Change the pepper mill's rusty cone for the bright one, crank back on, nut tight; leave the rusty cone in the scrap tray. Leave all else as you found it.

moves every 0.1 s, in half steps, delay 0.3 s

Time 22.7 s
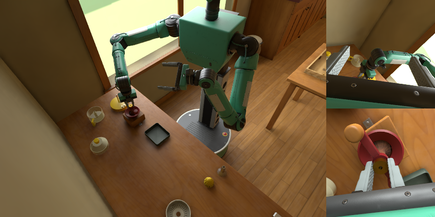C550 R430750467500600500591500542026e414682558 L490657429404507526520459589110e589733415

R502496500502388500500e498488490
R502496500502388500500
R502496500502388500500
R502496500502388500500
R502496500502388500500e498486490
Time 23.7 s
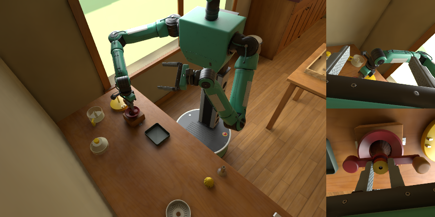C550 R430750467500600500420500560026e413676557 L490657429404507526521459589110e589733415

R502496500500474500500
hold
hold
R502496500500502500512
hold
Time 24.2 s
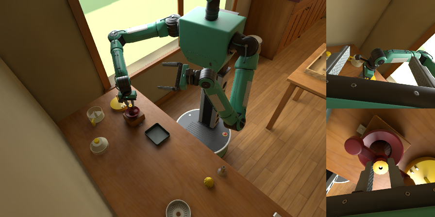C550 R430750467500600500400500503026e413674556 L490657429404507526521459589110e589733415

hold
hold
R502500502500508500500
R502500502500546500500
R502498502500586500500
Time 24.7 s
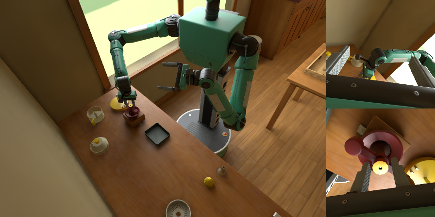C550 R430750467500600500400500504038e413674556 L490657429404507526521459589110e589733415

R502498502500606502500
R502498502500612502500e501506496
R504498501498612500500
R504496501498612500500
R502498502500612500500
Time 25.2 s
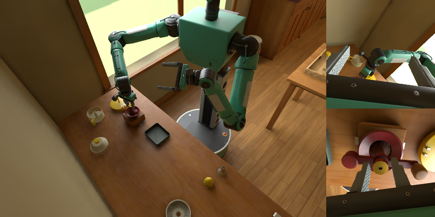C550 R430750467499600500421499561038e413676556 L490657429404507526521459589110e589733415

R502498502500612500500e502508498
R502498500500612502500
R502498502500612502500
R502500502500612500500
R502498502498614500500e502508498
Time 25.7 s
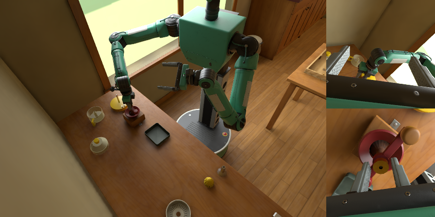C550 R430750467500600500512500599038e413678557 L490657429404507526521459589110e589733415

R502498502498614502500
R502496502500612502500
R502498502500612500500
R502498500498612500500e502506498
R502498500498610500500
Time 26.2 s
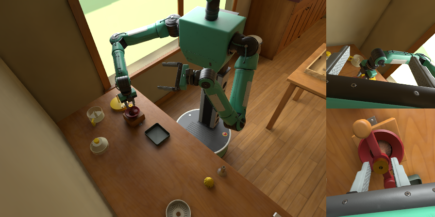C550 R430750467499600500591501540038e414681558 L490657429404507526520459589110e589733415

R502498502498612500500
R502500502500612500500
R502498500500612500500
R504498501500612500500e503510495
R504496501498612502500
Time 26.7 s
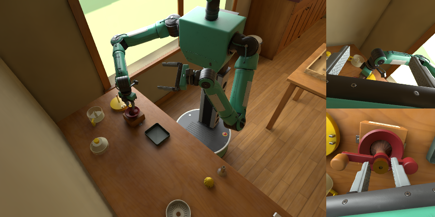C550 R430750467500600500582500443038e414684558 L490657429404507526521459589110e589733415

R502496502498612502500
R502498502498610500500e503514497
R502498500500612500500
R502498500500612500500
R502500502498612500500e504514501
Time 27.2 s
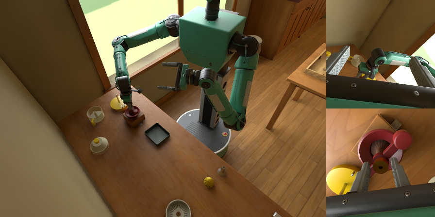C550 R430750467499600500493500400038e415687559 L490657429404507526521459589110e589733415

R502498502498606502500
R502498502500566502500
R502498500500524500500
hold
R502498502500500500477
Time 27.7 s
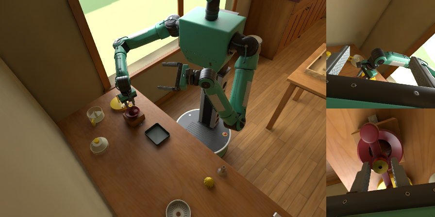C550 R430750467499600500414500449038e416691559 L490657429404507526521459589110e589733415

hold
hold
hold
hold
hold
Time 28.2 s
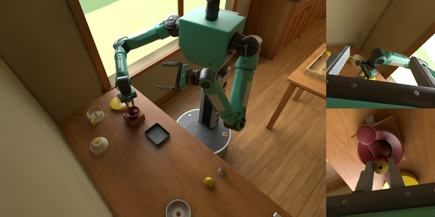C550 R430750467500600500412500453026e417691559 L490657429404507526521459589110e589733415

R502498502500454500500
R502498502500408500500e496486493
R502498502500390500500
R502498502500388500500
R502498502502388500500
R502498502502388500500e496486491
R502498502502388500500
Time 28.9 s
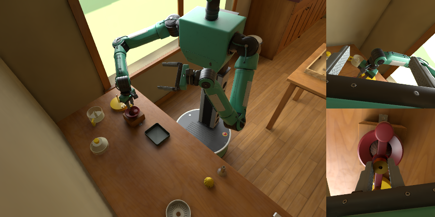C550 R430750467499600500456500410026e416689559 L490657429404507526521459589110e589733415

R502496502502388500500
R502496502502386500500e496486493
R502496502502388500500
R502496502502388500500
R502496502502388500500
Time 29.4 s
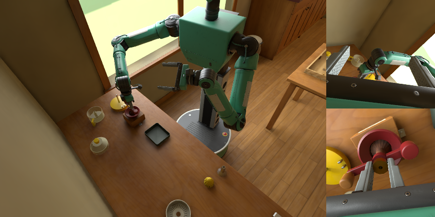C550 R430750467499600499554500416026e415686559 L490657429404507526520459589110e589733415

R502496502502386500500e498488490
R502496502502388502500
R502496502502390502500
R502496502502388500500e497486495
R502496502500388500500
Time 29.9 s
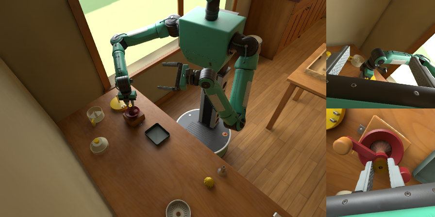C550 R430750467500600500600500503026e414683558 L490657429404507526521459589110e589733415

R502496502500388500500
R502496502502388500500
R502496502502388500500e498486490
R502496502502388500500
R502496502502386500500
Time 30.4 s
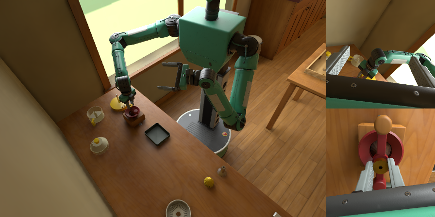C550 R430750467499600500549501587026e414680558 L490657429404507526521459589110e589733415

R502496502502386500500
R502496502502388500500
R502496500502388500500e498488490
R502496500502388500500
R502496500500386502500
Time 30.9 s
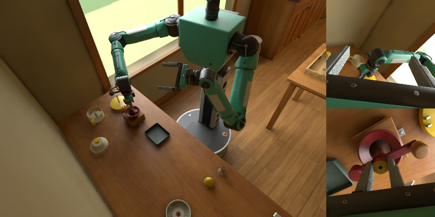C550 R430750467500600500450500587026e413677557 L490657429404507526521459589110e589733415

R502496500500394500500
R502496500500434500500
R502496500500476502500
hold
hold
